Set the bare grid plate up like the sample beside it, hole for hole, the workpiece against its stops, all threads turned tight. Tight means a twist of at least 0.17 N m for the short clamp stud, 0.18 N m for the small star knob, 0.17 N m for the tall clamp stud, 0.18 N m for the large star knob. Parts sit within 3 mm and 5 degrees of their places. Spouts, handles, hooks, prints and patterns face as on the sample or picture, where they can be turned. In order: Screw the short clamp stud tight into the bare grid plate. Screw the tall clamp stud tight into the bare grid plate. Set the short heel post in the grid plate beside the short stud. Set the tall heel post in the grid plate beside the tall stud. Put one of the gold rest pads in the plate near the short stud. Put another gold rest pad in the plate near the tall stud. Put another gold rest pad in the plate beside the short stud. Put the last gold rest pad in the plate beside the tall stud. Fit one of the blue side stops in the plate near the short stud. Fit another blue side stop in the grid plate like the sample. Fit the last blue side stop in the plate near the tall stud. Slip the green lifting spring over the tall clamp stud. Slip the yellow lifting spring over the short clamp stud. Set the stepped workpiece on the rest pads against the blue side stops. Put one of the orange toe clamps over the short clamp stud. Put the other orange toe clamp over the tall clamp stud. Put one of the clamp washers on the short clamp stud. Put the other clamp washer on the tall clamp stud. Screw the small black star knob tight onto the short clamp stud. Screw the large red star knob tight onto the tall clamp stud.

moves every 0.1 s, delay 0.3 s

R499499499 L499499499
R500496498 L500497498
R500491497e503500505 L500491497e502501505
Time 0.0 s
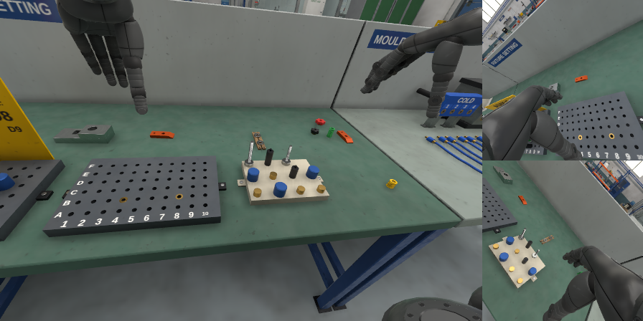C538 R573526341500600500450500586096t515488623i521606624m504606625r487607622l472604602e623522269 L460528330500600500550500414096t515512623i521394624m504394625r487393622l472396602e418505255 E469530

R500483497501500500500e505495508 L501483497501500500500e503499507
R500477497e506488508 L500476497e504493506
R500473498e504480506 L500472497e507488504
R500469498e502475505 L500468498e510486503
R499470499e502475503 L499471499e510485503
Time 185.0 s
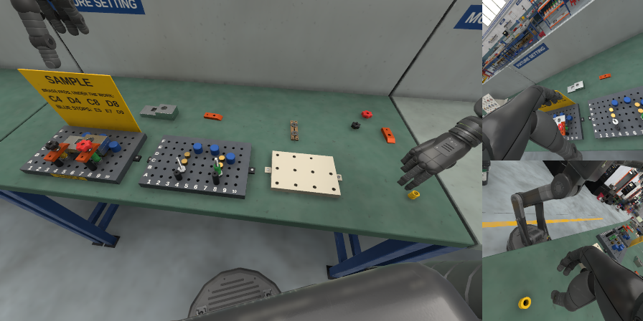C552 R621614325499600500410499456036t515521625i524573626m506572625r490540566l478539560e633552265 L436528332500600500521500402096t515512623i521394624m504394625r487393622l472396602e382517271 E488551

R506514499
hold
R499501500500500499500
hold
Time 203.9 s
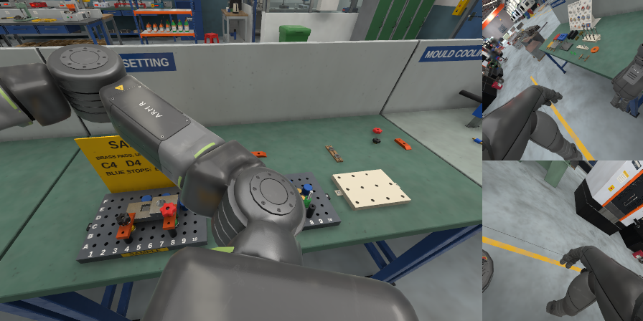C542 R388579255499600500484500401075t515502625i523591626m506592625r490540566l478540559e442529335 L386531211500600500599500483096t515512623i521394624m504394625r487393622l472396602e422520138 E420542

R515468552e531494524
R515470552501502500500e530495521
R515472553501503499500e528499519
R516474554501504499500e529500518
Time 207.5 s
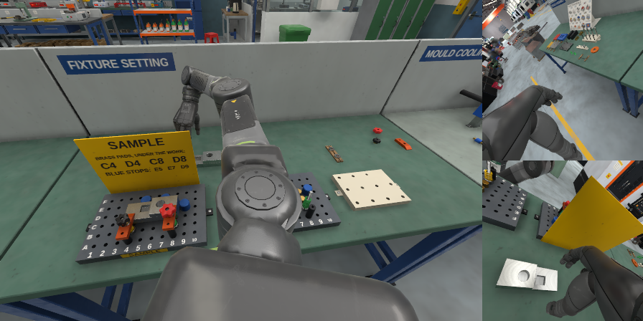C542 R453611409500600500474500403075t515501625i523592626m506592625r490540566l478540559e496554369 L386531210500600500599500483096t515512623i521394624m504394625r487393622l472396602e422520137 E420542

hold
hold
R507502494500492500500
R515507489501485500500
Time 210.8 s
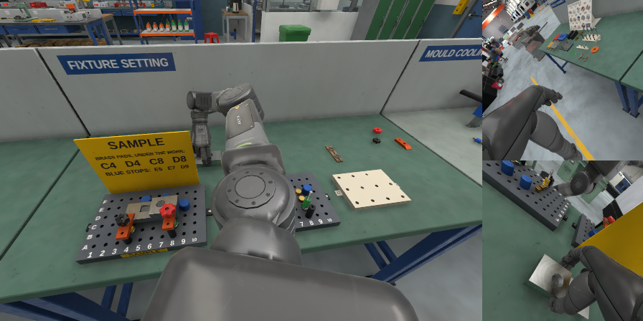C542 R466630404500600500512500401058t515509625i523582626m506581626r490540566l478540559e500558370 L386531210500600500599500483096t515512623i521394624m504394625r487393622l472396602e422520137 E420542

R500462498t501517499i500493499m500491498r500501499l501500499
R500468498t502533494i499486497m500483495r500500497l501500497
R500479499t500502500i500495500m500496500r499500500l500500501
R500490499t499496501i501497501m500498502r500500501
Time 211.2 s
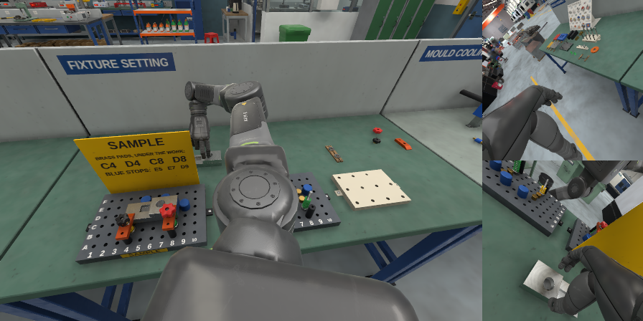C542 R466619404499600500512500401056t515509625i523579625m506581626r490540566l478540559e503556370 L386531210500600500599500483096t515512623i521394624m504394625r487393622l472396602e422520137 E420542

Rt499493502i501499501m500500502
Rt500503500
Rt500506500i500495500m500495500
Rt500505500i500496500m500496500
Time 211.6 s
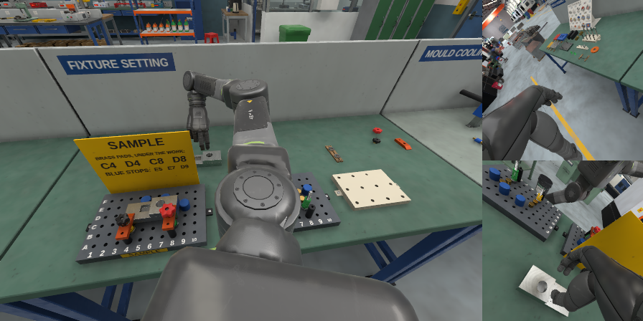C542 R466612404500600500512500401037t515520624i524571625m506572625r490540566l478539560e506554370 L386531210500600500599500483096t515512623i521394624m504394625r487393622l472396602e422520137 E420542

Rt500504500i500496500m500496500
R499498498t500505500i500495500m500495500
R499498497t500504500i500495500m500496500
R499498497t500504500i500495500m500496500
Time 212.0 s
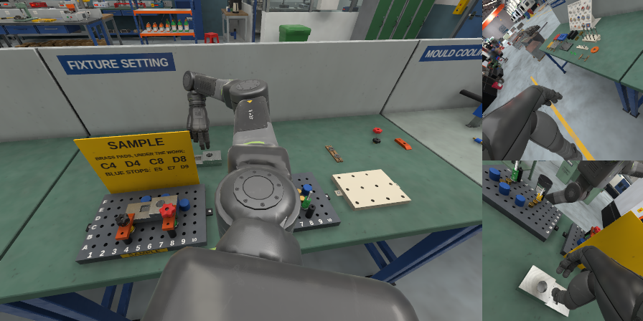C542 R466613404500600500512500401025t515526624i524566625m506567625r490540566l478540560e506554370 L386531210500600500599500483096t515512623i521394624m504394625r487393622l472396602e422520137 E420542

Rt500504500i500495500m500495500
Rt500504500i500495500
R500499499t499505500i500495500m500495500
Rt499505500i500495500m500495500
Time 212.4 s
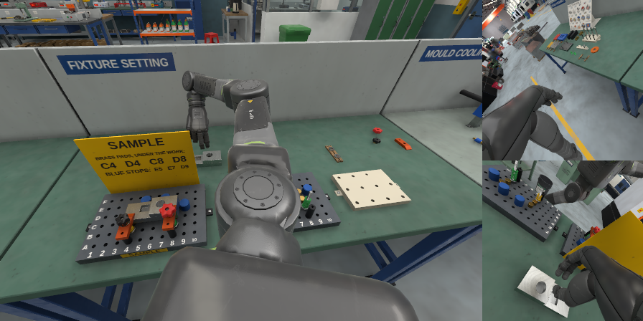C542 R465612403500600500513500401015t515531624i524560625m506562625r490540566l478540560e506554370 L386531210500600500599500483096t515512623i521394624m504394625r487393622l472396602e422520137 E420542

Rt500505500i500495500m500495500
Rt500505500i500496500m500495500
Rt500497500i500506500m500505500
R500501499t500490500i500515501m500512500
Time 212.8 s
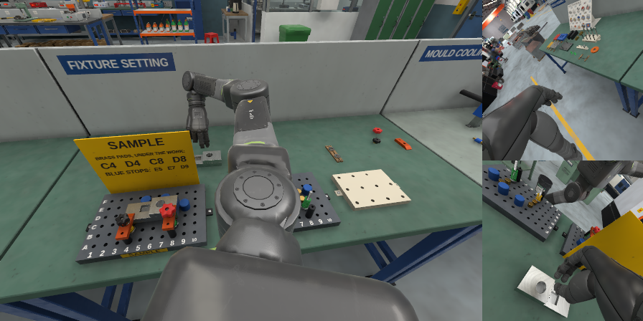C542 R465612403500600500512500401004t515536624i524554626m506556625r490540566l478540560e506554370 L386531210500600500599500483096t515512623i521394624m504394625r487393622l472396602e422520137 E420542

R500503499t500484500i501518500m500517500
R500505499t500482500i500518500m500518500
R500505499t500482500i500517499m500518500
R500504499t500482500i499518500m500518500
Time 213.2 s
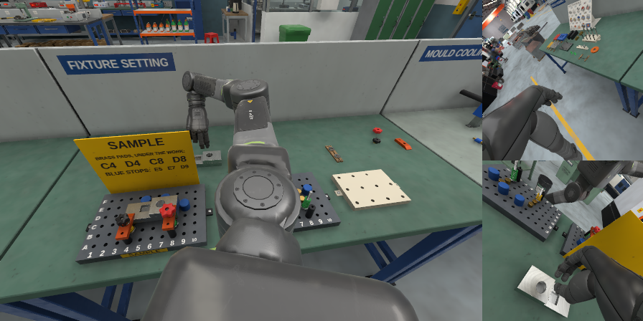C542 R465613403500600500512500401013t515533625i524561626m506561625r490540566l478540560e506554370 L386531210500600500599500483096t515512623i521394624m504394625r487393622l472396602e422520137 E420542

R500504499t500482500i500517500m500517500
R500504499
R500505499
R500504499
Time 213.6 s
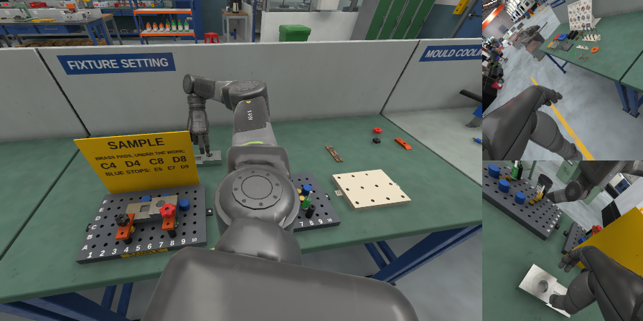C542 R465615404500600500512500401057t515511625i524583626m506583625r490540566l478540560e505554370 L386531210500600500599500483096t515512623i521394624m504394625r487393622l472396602e422520137 E420542

R500504499
R501504499
R501505499
R501504500
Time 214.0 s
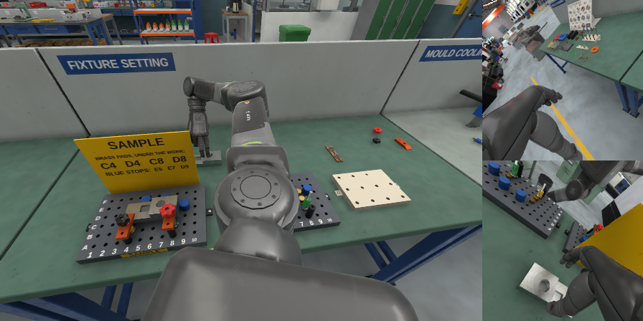C542 R465617404500600500512500401075t515501625i524591626m506592625r490540566l478540560e505555370 L386531210500600500599500483096t515512623i521394624m504394625r487393622l472396602e422520137 E420542

R500504500
R500504499
R500505499
R500505499
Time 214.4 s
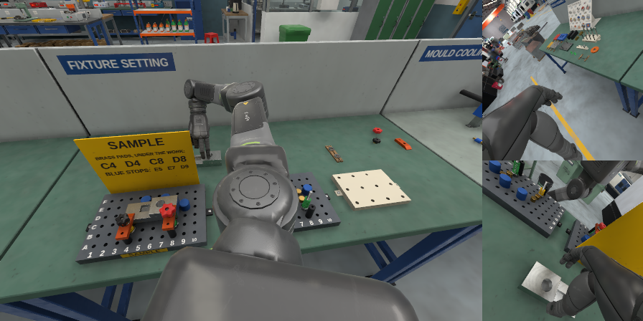C542 R466620404500600500512500401075t515501625i524591626m506592625r490540566l478540560e504555370 L386531210500600500599500483096t515512623i521394624m504394625r487393622l472396602e422520137 E420542

R500504499
R500504499
R500504499
R500504499
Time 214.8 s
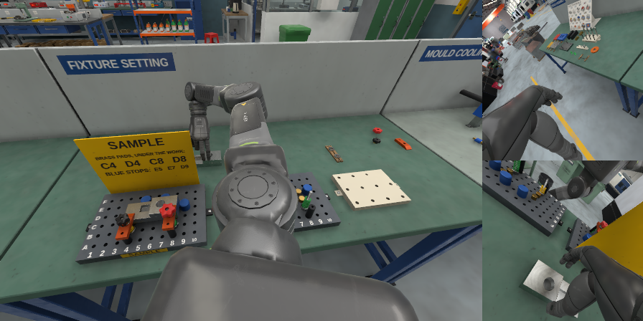C542 R466622404500600500512500401075t515501625i524591626m506592625r490540566l478540560e503556370 L386531210500600500599500483096t515512623i521394624m504394625r487393622l472396602e422520137 E420542

R500504499
R500503499
R500503499
hold
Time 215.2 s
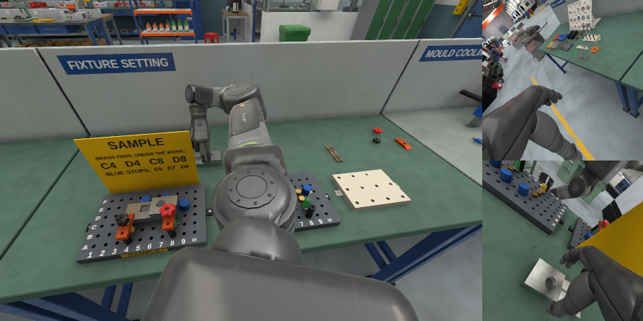C542 R466624404500600500512500401075t515501625i524591626m506592625r490540566l478540560e502556370 L386531210500600500599500483096t515512623i521394624m504394625r487393622l472396602e422520137 E420542

hold
hold
R501502499
R501506499500501499500
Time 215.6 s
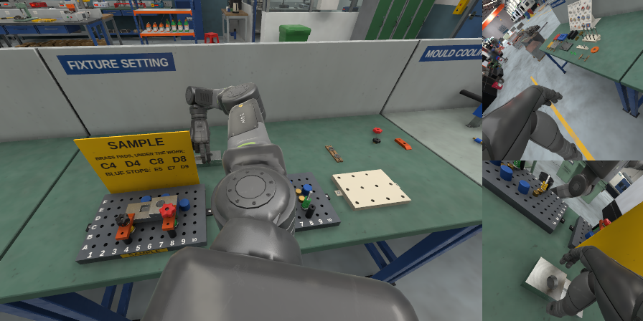C542 R466626404500600500512500401075t515501625i524591626m506592625r490540566l478540560e502557370 L386531210500600500599500483096t515512623i521394624m504394625r487393622l472396602e422520137 E420542

R501510499
R500510499
R500507499
R500504499
hold
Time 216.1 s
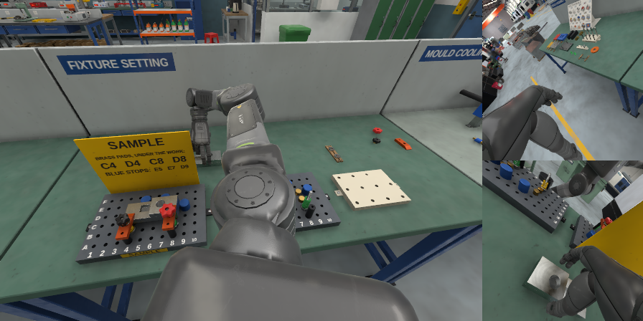C542 R466628404501600500512500401075t515501625i524591626m506592625r490540566l478540560e501558370 L386531210500600500599500483096t515512623i521394624m504394625r487393622l472396602e422520137 E420542

hold
hold
Rt500502500i499499500m500497500
R499499499t500504500i500497500m500495500
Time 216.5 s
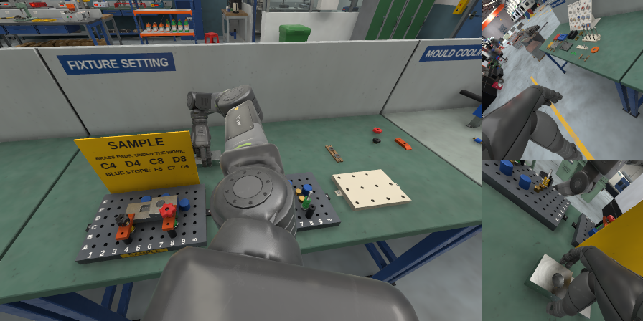C542 R466631404501600500512500401075t515501625i524591626m506592625r490540566l478540560e500559370 L386531210500600500599500483096t515512623i521394624m504394625r487393622l472396602e422520137 E420542

hold
Rt500504500i500497500m500495500
Rt500504500i500497500m500495500
Ri500497500m500495500
Rt500504500i500497500m500495500
